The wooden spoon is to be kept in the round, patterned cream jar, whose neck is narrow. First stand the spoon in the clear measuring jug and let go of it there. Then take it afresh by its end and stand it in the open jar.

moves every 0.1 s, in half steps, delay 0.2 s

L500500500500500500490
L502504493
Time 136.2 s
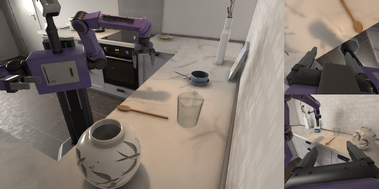C532 R370594435600507507508479403094e241608467 L498598488500600500404500472094e416540506

L504512480500498500480
L507530454500486500500
L514552424500472500484
L520574398500454500500
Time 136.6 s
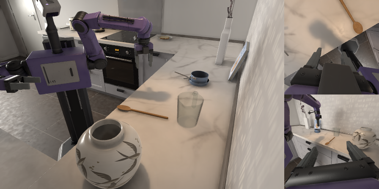C532 R370594435600507507508479403094e241608467 L498599487500600500404500471066e416540506

L524590381500438500497e538548422
L524602373500428500500e540558415
L523606368500424500500e543566415
L525610367499422498500e547570420
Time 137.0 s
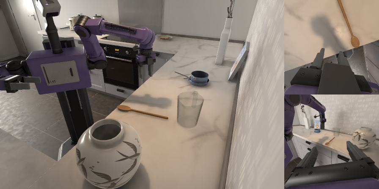C532 R370594435600507507508479403094e241608467 L501610472500600500414500449047e420544498

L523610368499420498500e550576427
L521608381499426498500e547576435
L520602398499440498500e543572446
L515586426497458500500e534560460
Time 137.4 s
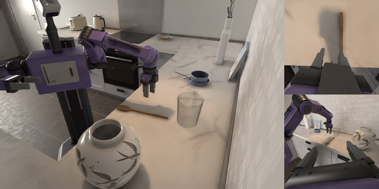C532 R370594435600507507508479403094e241607467 L505626451500600501443501418047e428555484

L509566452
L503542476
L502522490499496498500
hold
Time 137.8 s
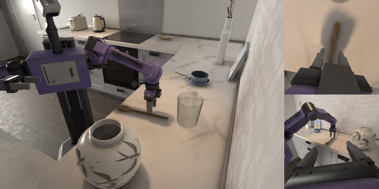C532 R370594435600507507508479403094e241608467 L507640440499600501462500407047e434565477

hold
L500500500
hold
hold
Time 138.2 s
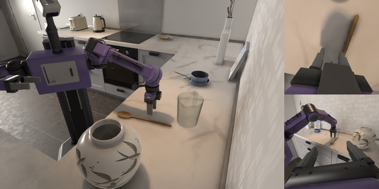C532 R370594435600507507508479403094e241608467 L507642439500600500463500407047e434567476

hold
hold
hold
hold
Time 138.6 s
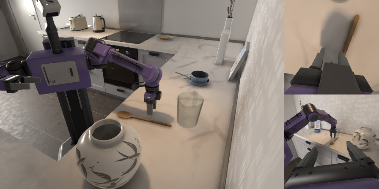C532 R370594435600507507508479403094e241608467 L507642439500600500463500407047e434567476

L502498493
L503494482
L505492464
L508492445500498500500
L510498435
L510504435498498501500
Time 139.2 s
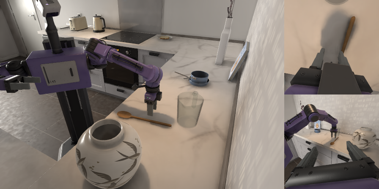C532 R370594435600507507508479403094e241608467 L507641436500600500463500407047e435567476

L508506448
L507506465
hold
L501502492
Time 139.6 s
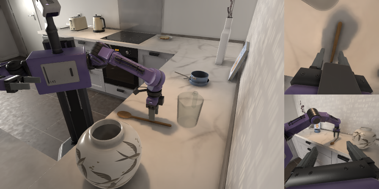C532 R370594435600507507508479403094e241608467 L509641427500600500464500407047e441572475

hold
hold
hold
hold
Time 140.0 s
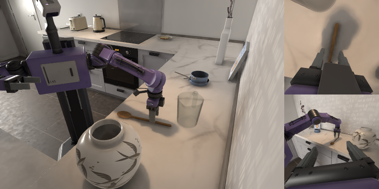C532 R370594435600507507508479403094e241608467 L509641424500600500464500407047e443573475

L500504500
L500508500
L500512500
L500512500
L500514500
L500514500
L499514498502498499500
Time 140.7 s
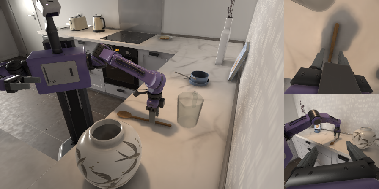C532 R370594435600507507508479403094e241608467 L509643424500600500464500407047e443574474

L499514498
L499514498
L500512500
L500512500
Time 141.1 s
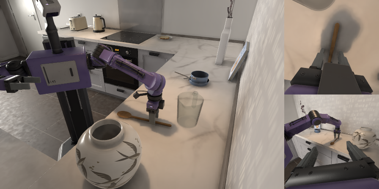C532 R370594435600507507508479403094e241608467 L509645424500600500465500406047e443575474

L500510500
L500510500
L500508500
L500508500e495506497
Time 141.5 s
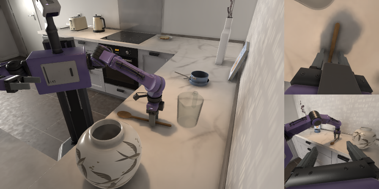C532 R370594435600507507508479403094e241608467 L509647424500600500465500406047e443576473

L500508500e495506497
L500508500e496508495
L500508500
L500510500
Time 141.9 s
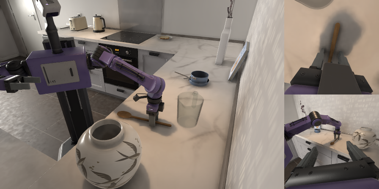C532 R370594435600507507508479403094e241608467 L509648424500600500465500406047e443576473

L500500500
hold
hold
hold
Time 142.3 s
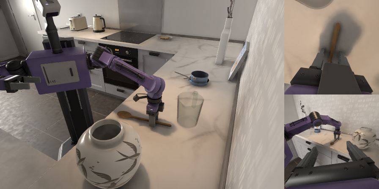C532 R370594435600507507508479403094e241608467 L509649424500600500465500406047e443577473

hold
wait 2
L500498500500500500460
L500498500500500500460
L500498500500500500460
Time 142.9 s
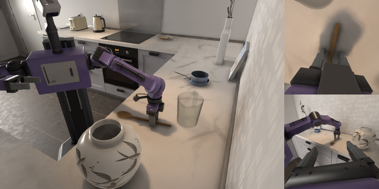C532 R370594435600507507508479403094e241608467 L509648424500600500465500406047e443577473

L500498500499500498486
hold
hold
hold
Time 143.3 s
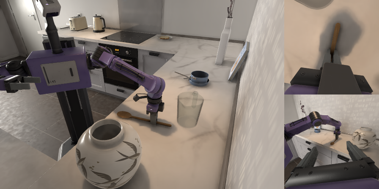C532 R370594435600507507508479403094e241608467 L509648424500600500465500406011e443577473

hold
L500488500
L500468500
L500434497499500496500
L501400492498500491500
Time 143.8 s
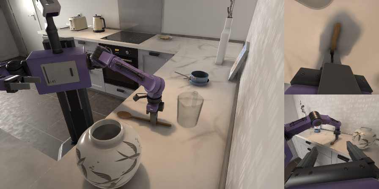C532 R370594435600507507508479403094e241608467 L509648424501600500465500406011e442576473

L504370486494498481500
L508350482492496473500e463454516
L517340477490496461500
L526336475486494451500
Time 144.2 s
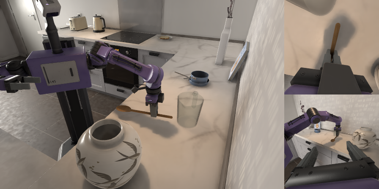C532 R370594435600507507508479403094e241608467 L509632423507600498466500406011e441571475

L540336476485494444500
L551336479483494441500
L565338483483494438500e474490504
L577340488482494436500e487498501
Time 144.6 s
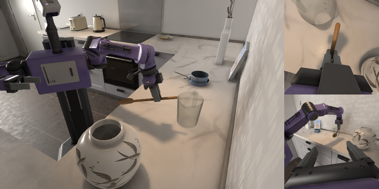C532 R370594435600507507508479403094e241607467 L514607419532594492469502405011e433565477

L593346494482494436500e503504497
L602352498480494435500
L616360505480494435500
L625370510481492432500
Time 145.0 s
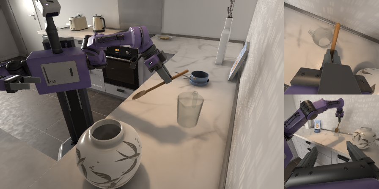C532 R370594435600507507508479403094e241608467 L526582417561578485473503404011e431564478

L636382516481492432500
L640400521482494431500
L633428522484494439500
L618456519488496452500
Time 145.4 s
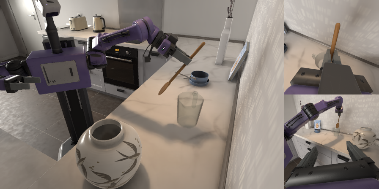C532 R370594435600507507508479403094e241607467 L545562419585550481478501402011e437565478

L588482513492498470500
L562500507496500483500
L535508504
hold
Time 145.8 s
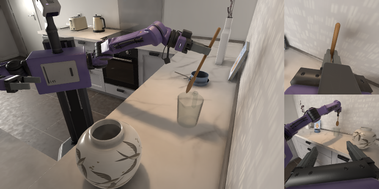C532 R370594435600507507508479403094e241607467 L563555421595526481480500402011e446570478

hold
L501500502
hold
L501500502
hold
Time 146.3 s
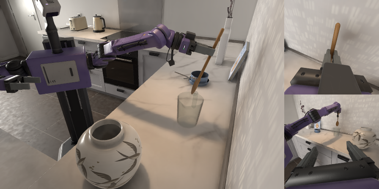C532 R370594435600507507508479403094e241607467 L566556422595524481480500402011e449572478

hold
L497510500
L493524501
L489554502500498500500e454522474
L484580503e444532464
L491606502
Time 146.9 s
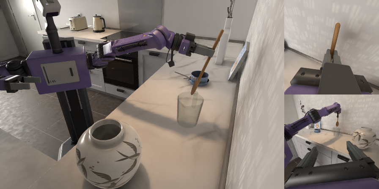C532 R370594435600507507508479403094e241607467 L566558422595524481480500402011e448572477

L503620500
L513630499
L517630498
L513616499
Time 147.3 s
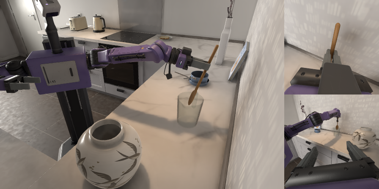C532 R370594435600507507508479403094e241608467 L565574422595524481481500402011e441578472

L506596500
L498570501
L496546501
hold
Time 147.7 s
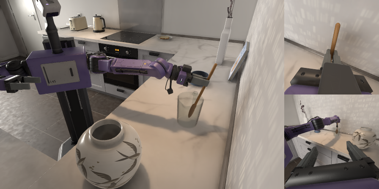C532 R370594435600507507508479403094e241608467 L567591421595524482481500402011e439585469

hold
L500504500
hold
L500500500499500498500
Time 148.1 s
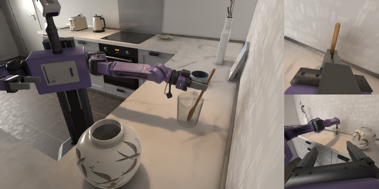C532 R370594435600507507508479403094e241608467 L566596422595524482481500402011e438588468

hold
hold
hold
L498500501500500500536
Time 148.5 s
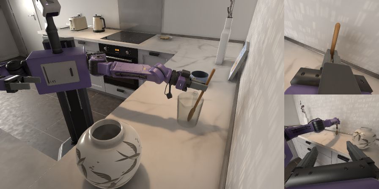C532 R370594435600507507508479403094e241608467 L566596421595523481481500402011e438588468

hold
hold
L500500500
L500500500
L491496502
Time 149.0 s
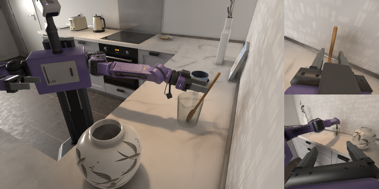C532 R370594435600507507508479403094e241608467 L566596422595523481481500402047e438588467

L480490507501502502500
L462474512499510508500
L451456516499520517500
L462434520498536525500
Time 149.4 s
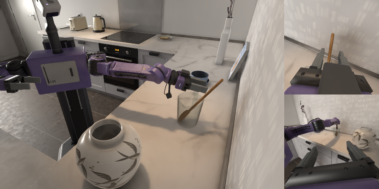C532 R370594435600507507508479403094e241608467 L565596422595523481481500402047e436587467

L475418517499546533500e540314625
L495412512497546530500e565352626
L509418508497538524500
L515436505498524515500
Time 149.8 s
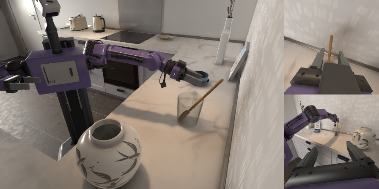C532 R370594435600507507508479403094e241608467 L560588425589534468468497405047e435565477

L517456504
L511474504500506503500
hold
hold
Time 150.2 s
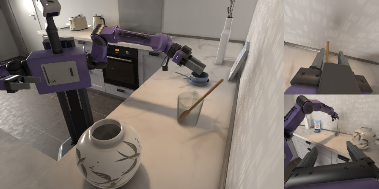C532 R370594435600507507508479403094e241608467 L561577426579542455454491412047e443554490

hold
hold
hold
L505504503
